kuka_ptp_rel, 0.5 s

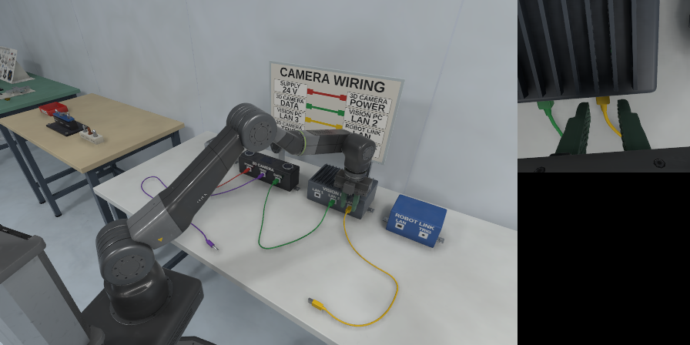R joints 39 63 40 0 77 -23, 564 -494 68, -1 0 -100, -27 -96 0, 28. Torso joints 455. Base. Camera -287 -492 727, 78 30 -54, 35 -94 -2

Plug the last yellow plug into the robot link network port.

PTP_REL {A1 2.68, A2 -10.67, A3 16.10, A4 0.01, A5 -5.59, A6 -2.65}
